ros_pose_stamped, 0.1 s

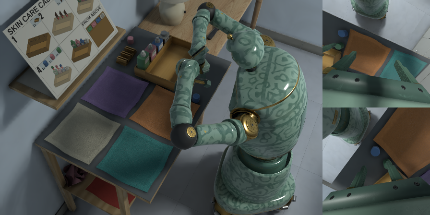R 405 -35 100, -1 0 -100, 71 70 -1, 56. L 406 162 187, 0 0 -100, 0 100 0, 110. Base. Camera 196 1164 1481, 18 -58 -79, -95 -31 1
right_pose: {position: {x: 0.4048, y: -0.0354, z: 0.1002}, orientation: {x: -0.384, y: -0.923, z: 0.002, w: 0.004}}
right_gripper: {position: 0.0558}
left_pose: {position: {x: 0.4060, y: 0.1624, z: 0.1872}, orientation: {x: 0.001, y: -1.000, z: 0.000, w: 0.001}}
left_gripper: {position: 0.1100}
base: {forward: 0.0000, left: 0.0000, turn_left: 0.000}

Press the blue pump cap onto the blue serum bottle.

right_pose: {position: {x: 0.3896, y: -0.0186, z: 0.0737}, orientation: {x: -0.385, y: -0.923, z: 0.000, w: 0.006}}
left_pose: {position: {x: 0.4062, y: 0.1621, z: 0.1871}, orientation: {x: 0.001, y: -1.000, z: 0.000, w: 0.001}}
base: {forward: 0.0000, left: 0.0001, turn_left: 0.000}
